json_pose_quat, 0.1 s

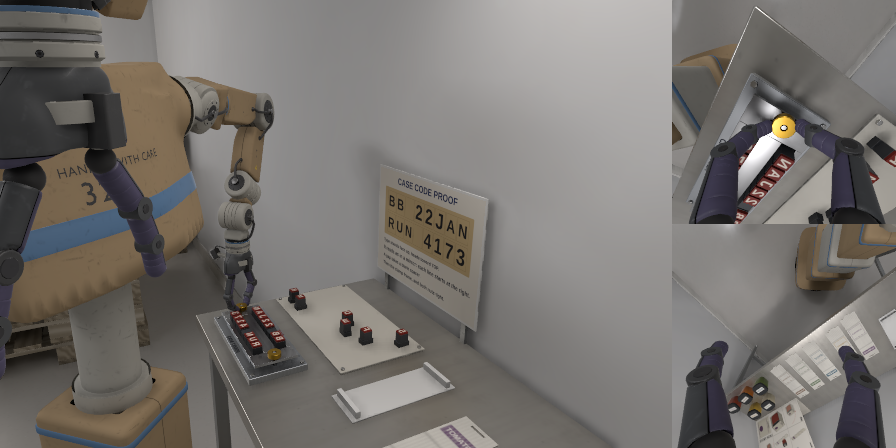R 338 -371 481, 0 0 -100, 0 100 0, 126, tips 0 -74 146, 0 74 147. L 28 437 44, 0 0 -100, 21 98 0, 23, tips 0 20 145, 0 -19 146. Base. Camera 580 -618 630, -26 92 -30, 96 28 0
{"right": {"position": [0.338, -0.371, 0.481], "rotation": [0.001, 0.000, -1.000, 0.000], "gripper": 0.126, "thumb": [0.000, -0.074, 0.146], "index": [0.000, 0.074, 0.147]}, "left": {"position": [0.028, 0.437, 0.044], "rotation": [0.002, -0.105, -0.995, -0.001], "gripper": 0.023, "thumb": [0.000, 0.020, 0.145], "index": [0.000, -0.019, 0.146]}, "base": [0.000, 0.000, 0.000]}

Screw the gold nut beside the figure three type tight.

{"right": {"rotation": [0.002, 0.000, -1.000, 0.000]}, "left": {"position": [0.028, 0.436, 0.044], "rotation": [-0.002, -0.182, -0.983, -0.002], "gripper": 0.007, "thumb": [0.000, -0.007, 0.132], "index": [0.000, 0.019, 0.123]}}
